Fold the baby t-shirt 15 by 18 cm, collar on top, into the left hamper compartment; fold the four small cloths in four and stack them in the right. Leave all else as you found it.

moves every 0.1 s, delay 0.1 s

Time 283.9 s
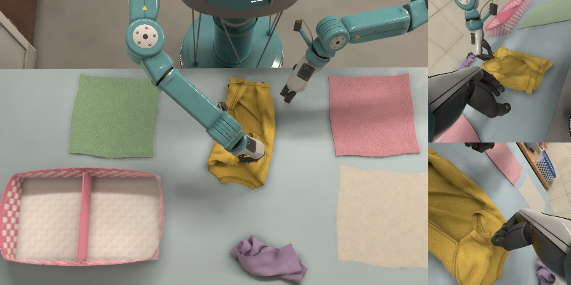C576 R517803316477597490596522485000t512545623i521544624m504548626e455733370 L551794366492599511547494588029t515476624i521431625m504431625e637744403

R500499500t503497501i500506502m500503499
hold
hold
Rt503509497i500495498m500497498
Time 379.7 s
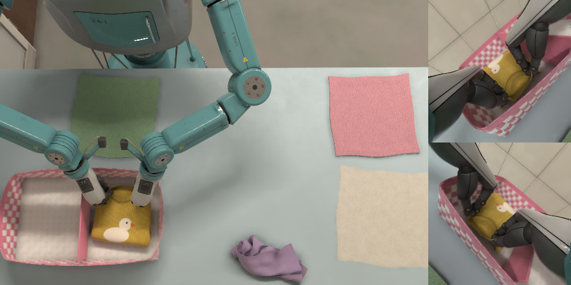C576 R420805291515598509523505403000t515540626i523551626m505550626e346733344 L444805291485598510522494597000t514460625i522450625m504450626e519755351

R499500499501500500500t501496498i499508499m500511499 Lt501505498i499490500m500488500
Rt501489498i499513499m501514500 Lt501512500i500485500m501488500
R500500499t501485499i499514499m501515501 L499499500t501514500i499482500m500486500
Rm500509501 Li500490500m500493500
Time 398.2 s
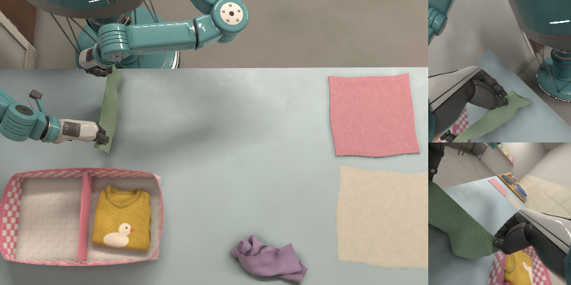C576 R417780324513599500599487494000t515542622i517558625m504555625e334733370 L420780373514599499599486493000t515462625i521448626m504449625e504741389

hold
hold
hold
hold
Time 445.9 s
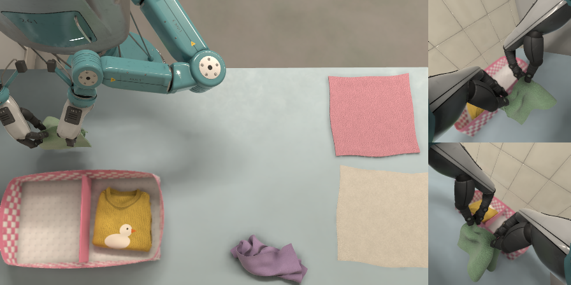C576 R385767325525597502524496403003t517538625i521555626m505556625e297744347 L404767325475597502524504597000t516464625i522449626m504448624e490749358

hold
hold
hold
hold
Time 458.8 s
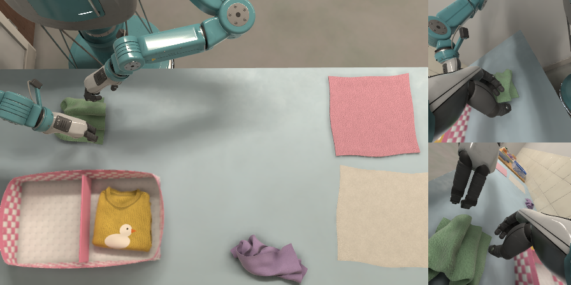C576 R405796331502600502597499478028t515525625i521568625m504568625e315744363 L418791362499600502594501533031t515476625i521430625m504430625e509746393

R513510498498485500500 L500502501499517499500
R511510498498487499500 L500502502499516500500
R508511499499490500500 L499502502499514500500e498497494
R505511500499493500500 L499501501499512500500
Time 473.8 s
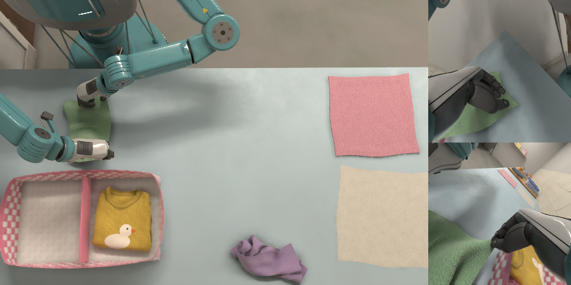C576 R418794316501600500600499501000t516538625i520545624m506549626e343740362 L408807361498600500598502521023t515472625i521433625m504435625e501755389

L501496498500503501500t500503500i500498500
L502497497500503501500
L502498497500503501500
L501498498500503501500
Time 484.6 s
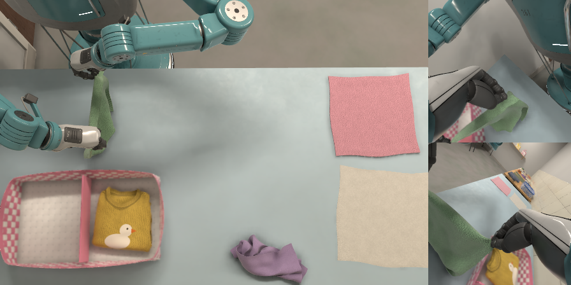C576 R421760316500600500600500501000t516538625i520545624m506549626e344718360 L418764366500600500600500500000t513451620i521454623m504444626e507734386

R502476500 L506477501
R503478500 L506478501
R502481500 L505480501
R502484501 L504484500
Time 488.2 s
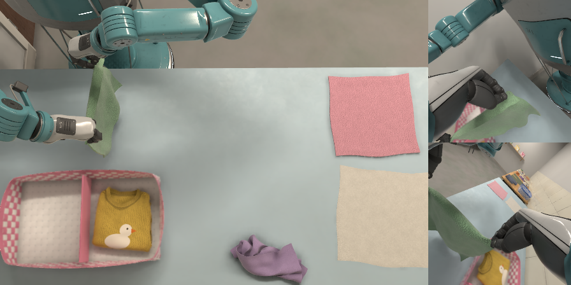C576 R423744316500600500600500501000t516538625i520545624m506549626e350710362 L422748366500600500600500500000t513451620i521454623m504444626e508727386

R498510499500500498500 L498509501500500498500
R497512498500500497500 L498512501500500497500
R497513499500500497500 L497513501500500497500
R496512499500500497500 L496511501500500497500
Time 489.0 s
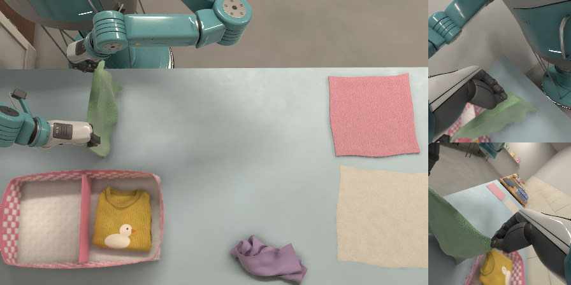C576 R419753315508600500600492501000t516538625i520545624m506549626e337718359 L419756366509600500600491500000t513451620i521454623m504444626e503729380

R482505500500500495500 L482505500500500495500
R480505500500500495500 L479504500500500496500
R479505499500500496500 L479505500500499496500
R479505499500500497500 L480506500500499497500
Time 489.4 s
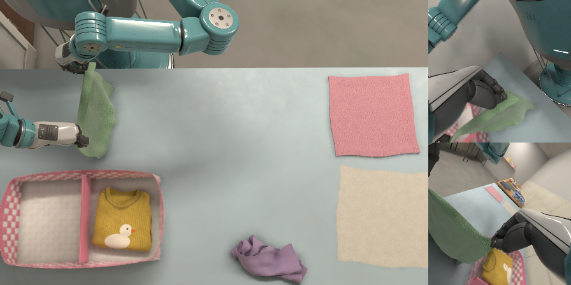C576 R412755316514599500599486500000t516538625i520545624m506549626e328721358 L412758367515599500599485500000t513451620i521454623m504444626e496727375

R480505500501500497500 L480506500500500498500
R480506500 L479505500500500498500
R479506499500499498500 L478505500500500498500
R478506499 L478505500
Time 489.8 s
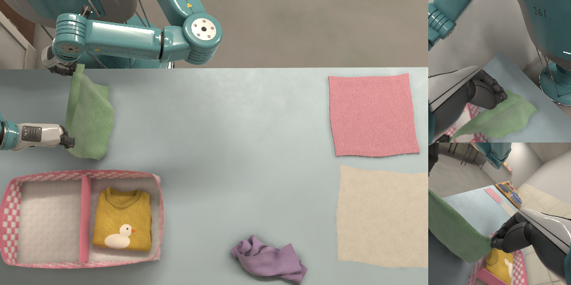C576 R403757315519598500598481500000t516538625i520545624m506549626e317726360 L402761366520598501598480501000t513451620i521454623m504444626e484727367

R477506499500500499500e481504504 L478506500500500499500
R478506499e481503505 L479507500
R478509500e482505505 L478509500
R478512500e483507506 L478511500
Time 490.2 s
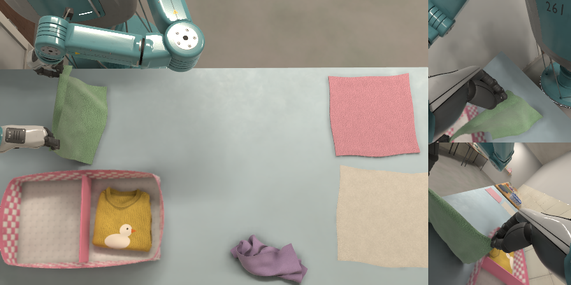C576 R393760315520598500598480501000t516538625i520545624m506549626e309728362 L393764366521598501598479501000t513451620i521454623m504444626e475728363

R477514499e483508507 L477514500
R476515499 L476516500
R476518500 L476518500
R477519499 L477519500
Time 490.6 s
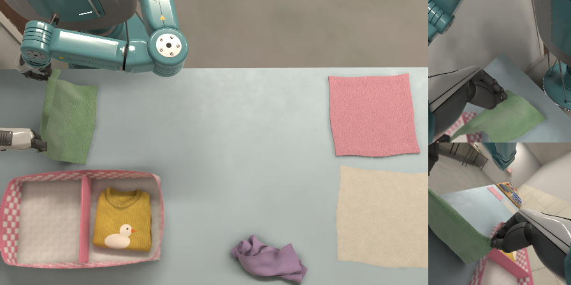C576 R383766315520598500598480501000t516538625i520545624m506549626e302732365 L383770366521598501598479501000t513451620i521454623m504444626e465731361

R478519499 L478519500
R479518500 L479519500
R482516500 L482516500
R485514499 L485514500
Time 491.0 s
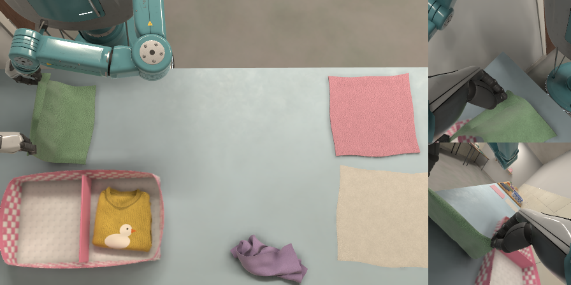C576 R374774315520598500598480501000t516538625i520545624m506549626e297736368 L374778366521598501598479501000t513451620i521454623m504444626e457735361

R490509499 L490510500
R493506500 L493507501
R497503500
L499501500
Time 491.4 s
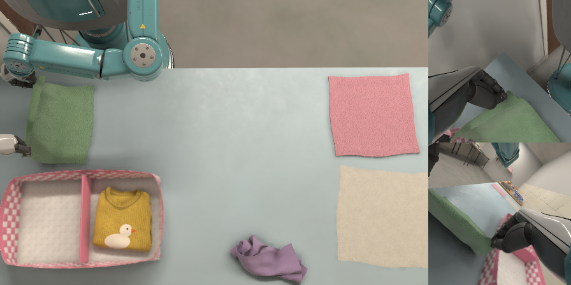C576 R370778315520598500598480501000t516538625i520545624m506549626e295738369 L370782366521598501598479501000t513451620i521454623m504444626e454737361

hold
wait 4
R500499500500500499500
hold
hold
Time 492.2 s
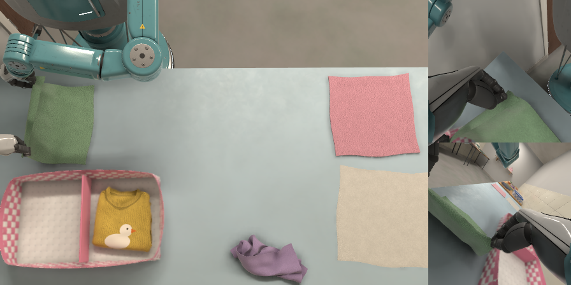C576 R370778315521598500598479501000t516538625i520545624m506549626e295738369 L369782366521598501598479501000t513451621i521454623m504444626e454737361

hold
R501502499500500502500 L501502501500500501500
R503505500500500504500 L502504501499500503500
R505507500500500506500e505494497 L503507500499500505500
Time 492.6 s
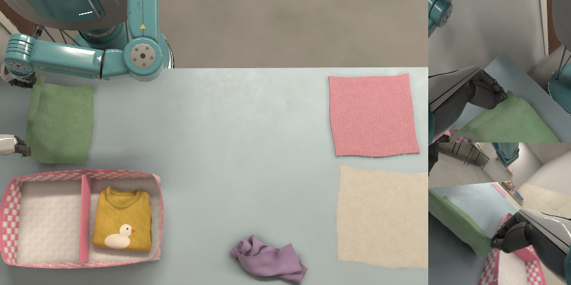C576 R370779315519598501598481501000t516538625i520545624m506549626e296738368 L370783366519598500598481501000t513451620i521454623m504444626e456738361

R506509500499500508500e507493495 L504509500500500507500
R507511500499500509500e510494494 L505510501500501509500
R508512500500500509500e512495494 L507510501500501510500
R509512500500501510500 L509510501500500510500
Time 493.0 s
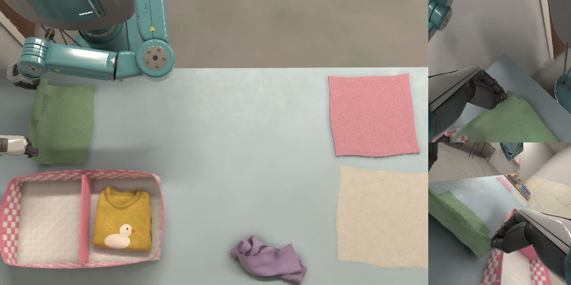C576 R372783315508600500600492501000t516538625i520545624m506549626e299735367 L371786366509600500600491500000t513451620i521454623m504444626e461742363

R512511500500501511500 L510511501500500511500
R515511500500501511500 L513511500500501512500
R517512500499501511500 L516511500500501512500e533513516
R517513501499501510500 L516511501500501510500
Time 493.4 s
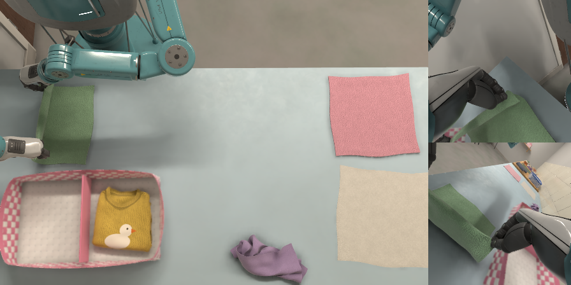C576 R378788315490599500599510499000t516538625i520545624m506549626e309733362 L376791367490599500599510499000t512451620i521454623m504444626e476751370

R517514501500501508500 L515511501500501507500
R516513500500501506500 L515511500500501504500
R516513501 L515511500
R515513501500500502500 L515511501500501500500
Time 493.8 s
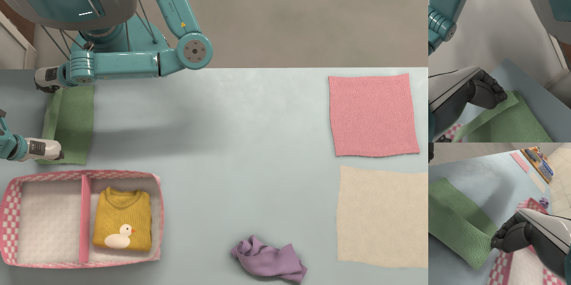C576 R384793316481598500598519498000t516538625i520545624m506549626e316733360 L382795367483598500598517498000t512451620i521454623m504444626e484753374

R515514501500501502500 L514511501
R514513500 L513511501
R512512500 L512511501501501499500
R510512500499500498500 L510510500500501498500
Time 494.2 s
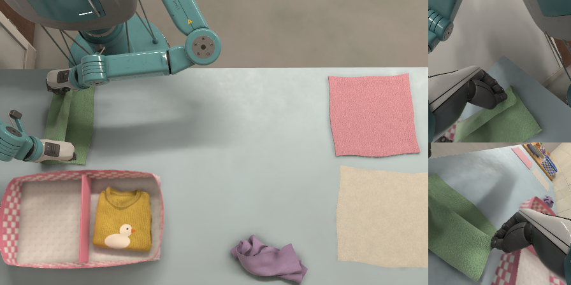C576 R390800316479598501598521497000t516538625i520545624m506549626e324736360 L388801367483599500599517497000t512451620i521454623m504444626e490754378

R508512500499500496500 L507510500500500496500
R507512500500500494500 L506510500500500493500
R505511500500500493500 L504509500500500492500
R503509499499500494500e497506502 L503507500500500493500
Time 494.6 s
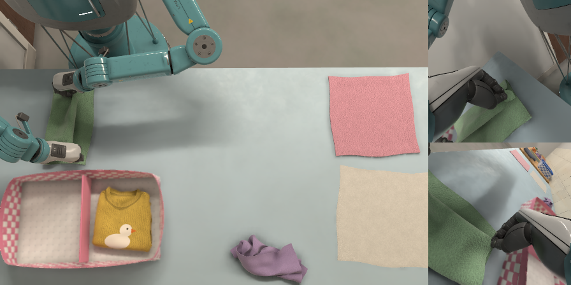C576 R394805316487599500599513497000t516538625i520545624m506549626e325741361 L391805367491600500600509497000t512451620i521454623m504444626e489754378

R502506499499500495500 L503505500500500494500
hold
hold
R500500500
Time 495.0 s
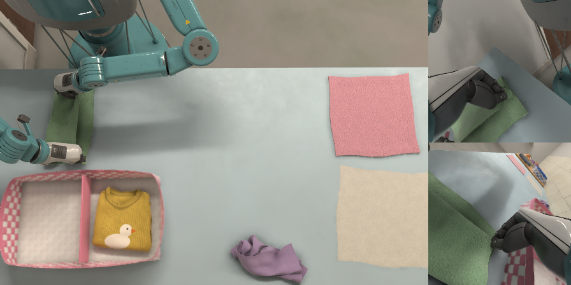C576 R395806316491600500600509497000t516538625i520545624m506549626e324742361 L392806367497600500600503497000t512451620i521454623m504444626e488753377

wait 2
R501499500500500499500 L500500500500500498500
R502498500500500497500 L501499500500499496500
R503497500501500495500 L503498500500499494500
R504497501500500494500 L504497500500500493500
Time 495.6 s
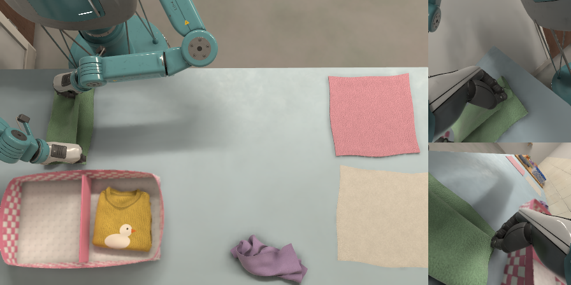C576 R395806316494600500600506497000t516538625i520545624m506549626e323743362 L392806367500600500600500497000t512451620i521454623m504444626e487752375

R505496501500500494500 L504496500500500492500
R505496501500500494500 L503496500500500492500
R504497500500500495500 L503497500499500494500
R503498500500500496500 L502498500500500496500
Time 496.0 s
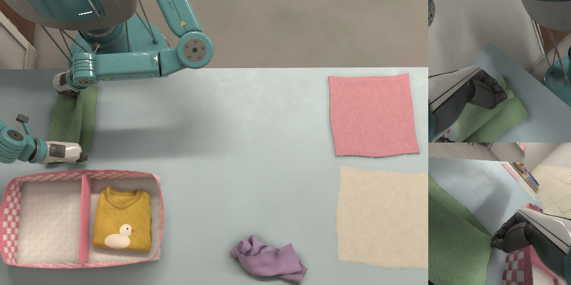C576 R397804316502600500600498497000t516538625i520545624m506549626e322744362 L394804367510599500599490497000t512451620i521454623m504444626e484750373

hold
L500499500500500499500
hold
hold
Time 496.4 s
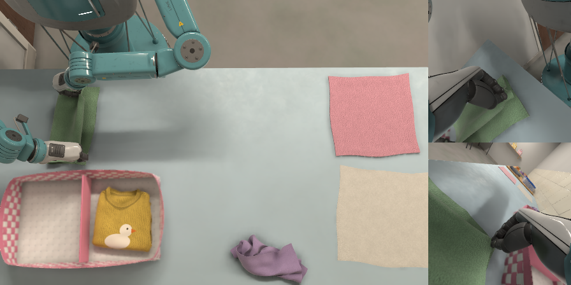C576 R398804316505600500600495497000t516538625i520545624m506549626e321745363 L395804367514599499599486497000t512451620i521454623m504444626e483749372

Rt503532485i498485492m499488493
Rt501518492i500498498m498498496 Lt504495497i500501499m500503497
Rt500495499i501522504m498519500 Lt503519503i501484502m500488499
Rt500480500i502537503m500529501 Lt502535504i502465503m500475499
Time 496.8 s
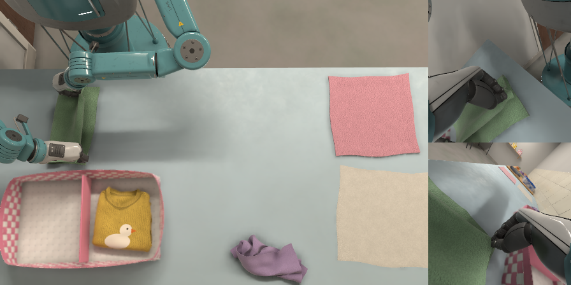C576 R398804316505600500600495497000t515539624i521547624m504551626e321745363 L395804367514599499599486497000t512451620i521453623m503443626e483749372

Rt500469501i502533501m501531500 Lt503533505i501470503m501478500
Rt499475500i499520498m501518499 Lt501525502i499478501m500484500
Rt500488499m500508498 Lt501512500m500493500
Rm500502500
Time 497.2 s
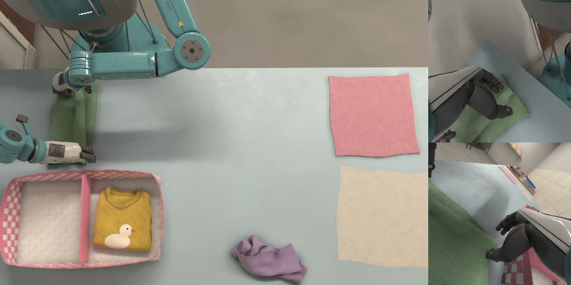C576 R398804316505600500600495497055t515512625i522582626m504582625e321745363 L395804367514599499599486497051t514486625i521420626m504419625e483749372

Rt500499500
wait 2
R501500500 L501500500
hold
R501500501 L501500500
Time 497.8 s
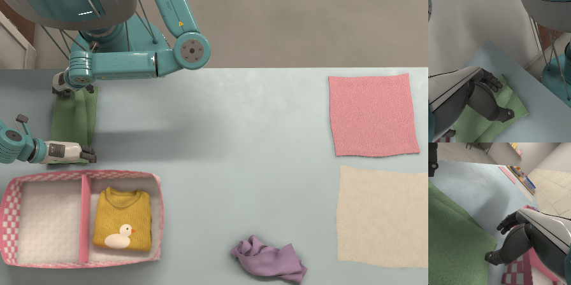C576 R399804316505600500600495497059t515510624i521584625m504583626e321745362 L395804367514599499599486497057t515490624i521417626m504417625e483749372

R501499500 L501499500
R500498500 L501498500
R500497500 L501497500
R500497500 L501497500
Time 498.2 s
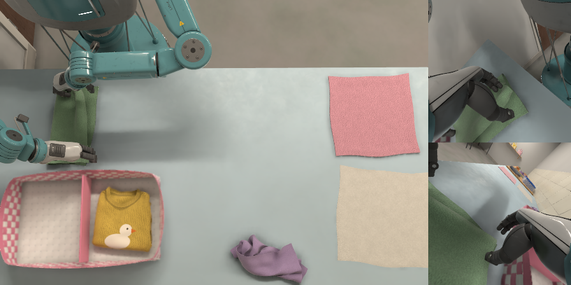C576 R399803316505600500600495497059t515510624i521584625m504583626e321745362 L396803367514599499599486497058t515490624i521417626m504417625e484749372

R500495500 L500495500
R500494500 L500494500
R500493500 L501493501500499500500
R498490501501502500500 L502490500500497501500
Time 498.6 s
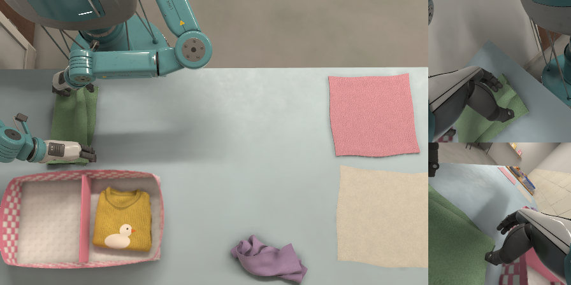C576 R399801316505600500600495497059t515510624i521584625m504583626e321744362 L396801367514599499599486497058t515490624i521417626m504417625e484748372

R496487502501505501500 L503487499500495502500
R494484503500508501500 L504484498500492504500
R494483505500509501500 L505483498500490504500
R494485504500509501500e484485500 L504485498500491504500
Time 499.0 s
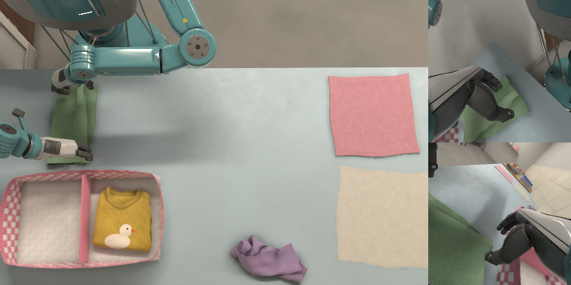C576 R397796317504600500599496490059t515510624i521584625m504583626e317741362 L397796367511599500599489505058t515490624i521417626m504417625e487746373

R495490503500507501500e489488500 L503490498500493503500
R497494501e494494500 L502495499
Re498498500
hold
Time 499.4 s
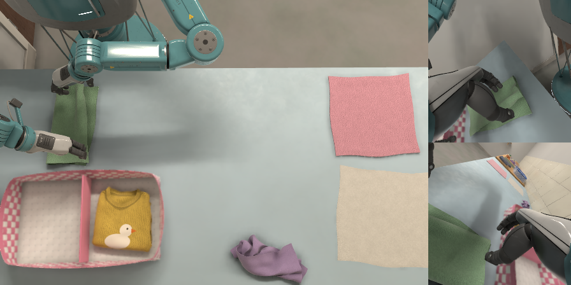C576 R395791318503600499598497480059t515510624i521584625m504583626e312736362 L398791366507600501599493515058t515490625i521417626m504417625e490745375

hold
R498500501501501500500t500503500i500498500m500499499 L500500499500499500500t500497500i500501500m500501500
R496500501501503499500t500508500i500495500m500497499 L501500498501497501500t500492500i500503500m500502500
R492500502501506499500t500503500i500498500m500499500 L502500497501494501500t500497500i500501500m500501500
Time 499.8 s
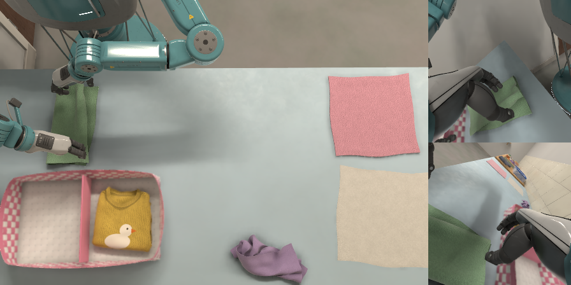C576 R394791319504600500598496478054t515513624i521582625m504582625e311736362 L398791366506600502598494517054t515487625i521418626m504418625e491745375

R489500504502508499500t500499500m500499500 L504500496502491502500t500501500m500501500
R487500506503510499500t500497500 L505499495502489502500
R485500507503512499500 L505499494502487502500
R483499508503514499500 L505499493503485503500e508500506
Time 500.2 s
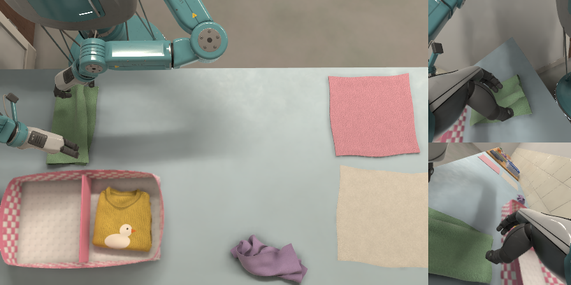C576 R389791321505600503593496464054t515512624i521581625m504581625e303735364 L400791364503600505595495532054t515487625i521419626m504418625e493746377

R483499509504516498500 L506500492503484503500
R483499510504516498500 L506500492503484503500
R483499509504516498500 L506500492503483503500
R484500509504516498500e481496510 L505499491502483504500
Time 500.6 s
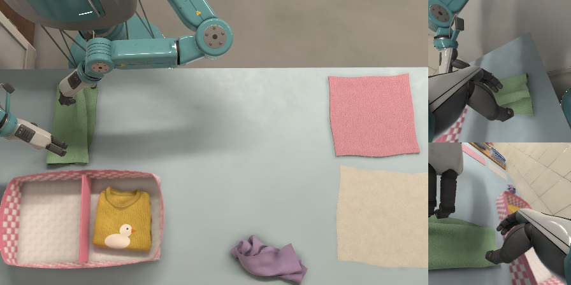C576 R382791325510599506582496443054t515512624i521581625m504581625e294733369 L402791360496599510584498554054t515488625i521419626m504418625e496747380

R487500510503516498500e484497509 L504499491501483504500
R490500510503516498500e487500508 L503500491501484503500
R493501510503515498500 L502500491501485503500
R495502510502515498500 L501501491501486503500
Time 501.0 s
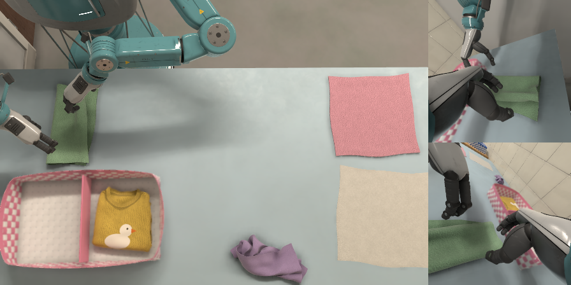C576 R378791329514599508568496427054t515512624i521581625m504581625e289733372 L403790357490599511571500570054t515488625i521419626m504418625e498749382

R497502511501515498500 L500502491500486503500
R498503512501516498500 L499503489500485503500
R498505513501517497500 L498506487500484503500
R498507513501517497500 L497507486500483503500
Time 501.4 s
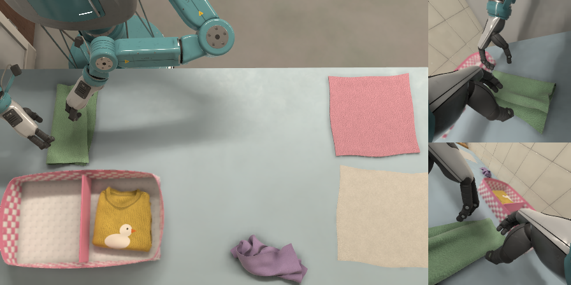C576 R377792334519598505547495412054t515512624i521581625m504581625e286738375 L403792352482598508551503586054t515488625i521419626m504418625e496754383

R498509514501517497500 L496508486500484504500
R499509513501517497500 L496509486499485504500
R499510512501516497500 L495510487499486503500e489511499
R499510511501513497500 L495510489500487502500
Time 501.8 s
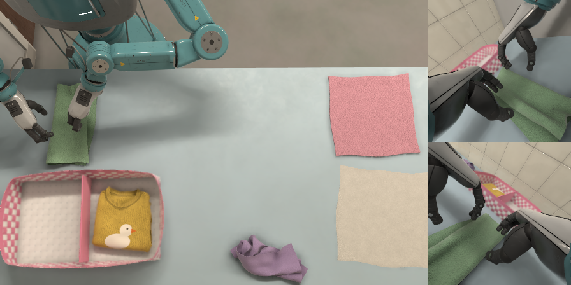C576 R376796340525597501523495403054t515512624i521581625m504581625e286745377 L401796346476597503530505595054t515488625i521419626m504418625e491759383

R499510509500511498500e503511502 L495510490500489502500
R500510507500508498500e503509501 L496510493499492502500
R500510505500505499500e503508502 L497510496499495501500
R501511503 L497510498
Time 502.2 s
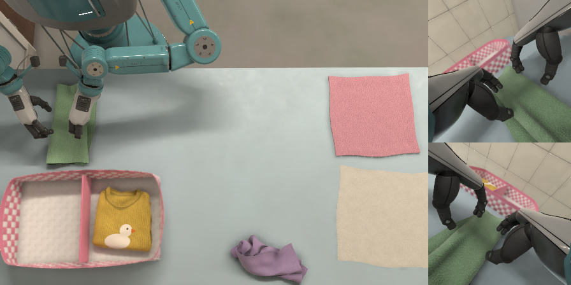C576 R376800343527596497511494401054t515512624i521581625m504581625e287750378 L399800342473596499518506598054t515488625i521419626m504418625e488763383

R502511501 L497511500
R502512500 L497512500
R503512499 L497512500
R503510500 L498509500
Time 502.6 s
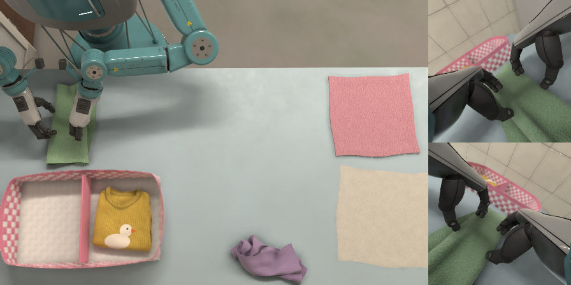C576 R377804343527596497510494401054t515512624i521581625m504581625e288752379 L397804342473596499518506598054t515488625i521419626m504418625e487765384

R502507500 L498506500
L499503500
hold
hold
